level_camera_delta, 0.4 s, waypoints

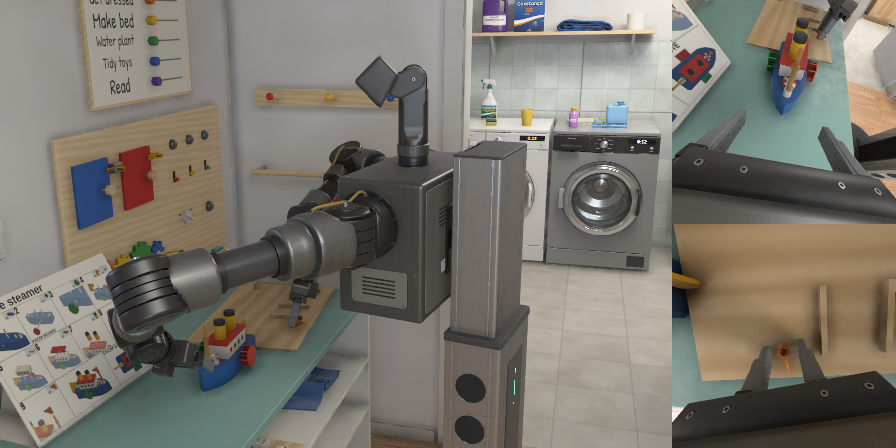R -131 761 1855, -26 97 2, 7 0 100, 35. L -334 686 1441, 19 62 76, 97 0 -24, 101. Base. Camera 792, -1 26 97, 100 2 0

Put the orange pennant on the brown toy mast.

R498505500500500500500 L500500500 B500500500
